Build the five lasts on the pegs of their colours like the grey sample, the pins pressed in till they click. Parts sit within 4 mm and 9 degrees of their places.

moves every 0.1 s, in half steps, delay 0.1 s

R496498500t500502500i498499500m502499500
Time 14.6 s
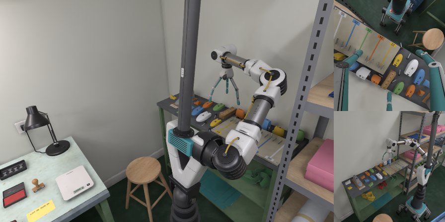C530 R579651542500600500437500578175t500404700i583548700m417548700e604592454

Rt500506500i493496501m507496501
Rt500524505i477487506m523487506
R498498499t500528506i476486506m524486506
Rt500528505i475486505m525486505
Rt500526502i475486502m525486502
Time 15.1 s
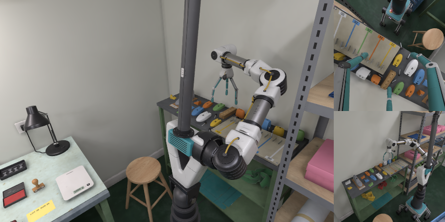C530 R579651542500600500437500578126t500430705i560535705m440535705e604592454

Rt500520500i475486501m525486501
Rt500516499i476486499m524486499
Rt500511497i476486497m524486497
Rt500510497i476486495m524486495
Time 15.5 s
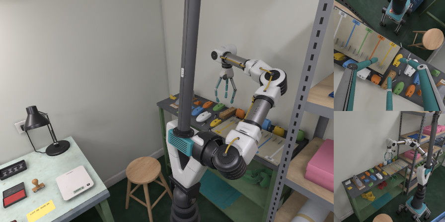C530 R579651541500600500437500578062t500456705i529517706m471517706e604592454

Rt500509496i479488494m521488494
Rt500510496i485491494m515491494
hold
hold
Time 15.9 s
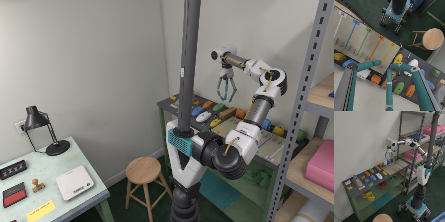C530 R579651541500600500437500578014t500471700i505502699m495502699e604592454

hold
hold
R496498500
R494498500
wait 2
R496498500
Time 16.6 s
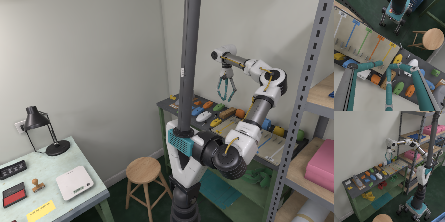C530 R579651541500600500437500578014t500471699i505502699m495502699e604592454

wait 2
R494502500501494498500
R490506498501488496500
R484516498500478494500
R480526497501466492500
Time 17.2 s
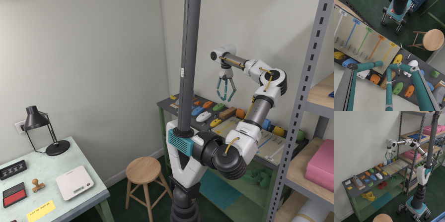C530 R578652541501600501433500574014t500471699i505502699m495502699e604592454

R474538496500452489500
R468548494499440487500e505520510
R462556492498430484500e504522512
R459560491496424481500e501522515
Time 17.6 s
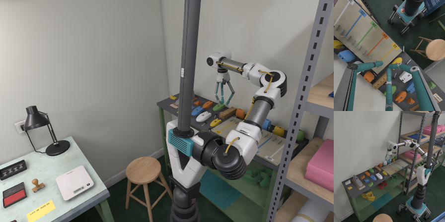C530 R574660540508600502412507548014t500471699i505502699m495502699e605595455

R457564490494422481500e501524515
R457566490493420480500e499528519
R459566491491420479500e496528522
R459564491491420479500e493526523
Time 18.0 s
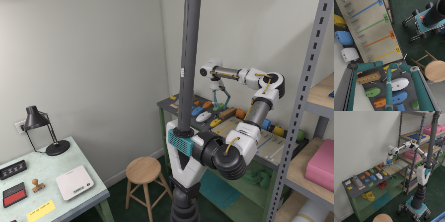C530 R569669539517598503402516512014t500471699i505502699m495502699e605598458

R457564490489420479500e488524525
R457566490484422479500
R457566490483422478500
R458566493481422478500
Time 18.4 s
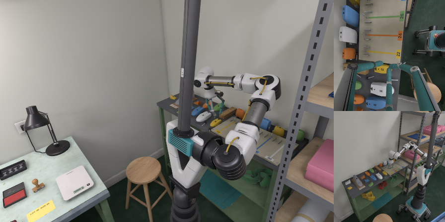C530 R563680538527596506411528464014t500471699i505502699m495502699e602602462

R457566490481422478500
R459564491479424477500e470522534
R459562491477426476500e466518532
R460560491476432478500
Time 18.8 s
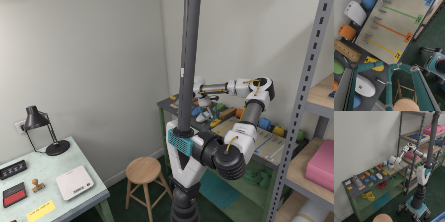C530 R557690536536593508437531429014t500471699i505502699m495502699e597605468

R464554493477440481500
R472544494480450484500
R479532494485462488500
R485522494491474490500
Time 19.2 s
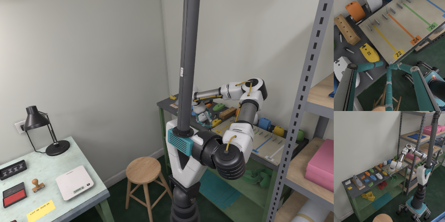C530 R554697536542590509461527412014t500471699i505502699m495502699e592608472

hold
R494506498
hold
R498498499500498500500
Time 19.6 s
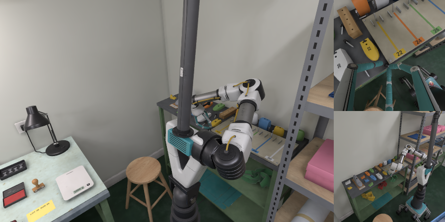C530 R553698535543590510465527410014t500471699i505502699m495502699e591609473

R498498499
hold
hold
R498502499
R498508499
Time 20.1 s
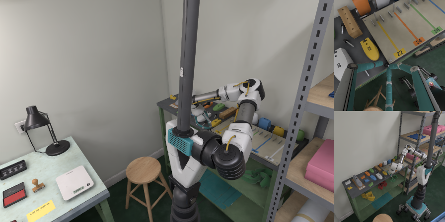C530 R553698535543590510466526410014t500471699i505502699m495502699e591609473

R500516500
R500520500
R500520500
R500516500
